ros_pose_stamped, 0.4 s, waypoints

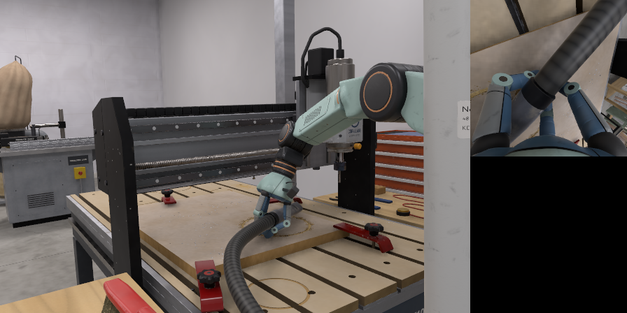R 477 473 47, -30 35 -89, 7 93 35, 12, tips 0 -20 143, -5 1 144, 11 -12 136. Camera -453 334 359, 97 20 -13, 20 -98 -3
pose: {position: {x: 0.4766, y: 0.4734, z: 0.0468}, orientation: {x: -0.006, y: -0.971, z: -0.181, w: 0.155}}
gripper: {position: 0.0115}
thumb: {thumb_x: 0.0000, thumb_y: -0.0199, thumb_z: 0.1429}
index: {index_x: -0.0054, index_y: 0.0014, index_z: 0.1435}
middle: {middle_x: 0.0106, middle_y: -0.0117, middle_z: 0.1361}

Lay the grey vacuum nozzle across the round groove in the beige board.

pose: {position: {x: 0.4758, y: 0.4734, z: 0.0478}, orientation: {x: -0.006, y: -0.971, z: -0.181, w: 0.154}}
gripper: {position: 0.0127}
thumb: {thumb_x: 0.0000, thumb_y: -0.0180, thumb_z: 0.1424}
index: {index_x: -0.0094, index_y: -0.0051, index_z: 0.1385}
middle: {middle_x: 0.0072, middle_y: -0.0066, middle_z: 0.1395}
